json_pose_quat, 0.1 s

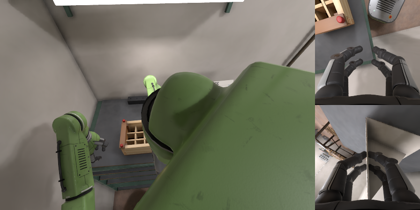R 187 -616 137, -73 -7 -68, 52 -70 -49, 0, tips 18 -7 146, 18 6 146, -18 6 146, -18 -8 146. L 420 -144 198, 0 0 -100, -27 96 0, 22, tips 18 19 146, 18 -19 147, -18 -19 146, -18 18 146. Base. Head -64 49. Camera 65 -72 810, 28 -58 -76, -90 -44 0
{"right": {"position": [0.187, -0.616, 0.137], "rotation": [0.125, -0.841, -0.368, 0.377], "gripper": 0.000, "thumb": [0.018, -0.007, 0.146], "index": [0.018, 0.006, 0.146], "middle": [-0.018, 0.006, 0.146], "ring": [-0.018, -0.008, 0.146]}, "left": {"position": [0.420, -0.144, 0.198], "rotation": [0.001, -0.138, 0.990, 0.001], "gripper": 0.022, "thumb": [0.018, 0.019, 0.146], "index": [0.018, -0.019, 0.147], "middle": [-0.018, -0.019, 0.146], "ring": [-0.018, 0.018, 0.146]}, "base": [0.000, 0.000, 0.000], "head": [-1.117, 0.862]}

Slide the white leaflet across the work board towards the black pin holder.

{"right": {"position": [0.204, -0.616, 0.134], "rotation": [0.126, -0.840, -0.368, 0.377], "thumb": [0.018, 0.009, 0.137], "index": [0.018, -0.018, 0.132], "middle": [-0.018, -0.017, 0.132], "ring": [-0.018, 0.017, 0.132]}, "left": {"position": [0.421, -0.144, 0.198], "rotation": [0.000, -0.138, 0.990, 0.002], "thumb": [0.018, 0.019, 0.147], "index": [0.018, -0.020, 0.147], "ring": [-0.018, 0.019, 0.147]}, "head": [-1.116, 0.862]}
